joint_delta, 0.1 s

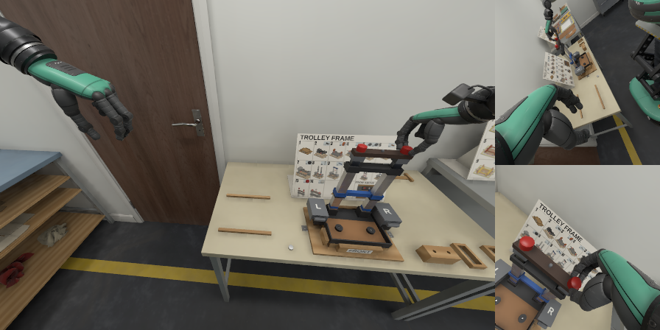R joints 128 74 -117 91 93 -59 11, 547 -407 1120, 0 1 -100, 99 11 0, 16, tips 14 32 123, 24 64 125, 6 62 125, -10 40 63, -21 39 57. L joints 72 69 -31 93 117 -106 -47, 407 334 1212, 0 0 -100, -17 99 0, 38, tips 15 -20 125, 24 -73 125, 7 -74 126, -10 -40 66, -21 -39 60. Torso joints 306. Base. Head 5 35. Camera 116 7 1374, 78 7 -62, 9 -100 -1

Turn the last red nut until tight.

R515472485561312410888485t503516495i498490498m500491496r500500498l500501498 L499501500501501501500500t500501500r500500499l500500500 B500500500
